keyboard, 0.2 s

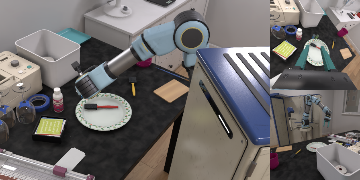R -132 776 995, -14 62 77, 87 -29 39, 40. Camera 1032, 5 62 79, 100 -8 0

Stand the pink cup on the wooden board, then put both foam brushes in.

> d9 f2 w47 k4 e4 l4
